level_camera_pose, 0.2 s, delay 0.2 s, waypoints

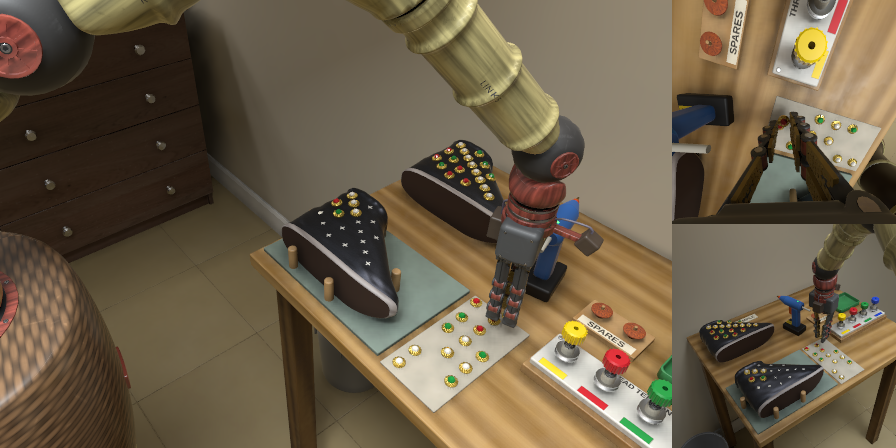R 257 638 595, 1 100 1, -52 1 -85, 19. Camera 694, 0 63 78, 100 0 0
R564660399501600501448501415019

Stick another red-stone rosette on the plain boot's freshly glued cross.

R545642412501600500447501415015
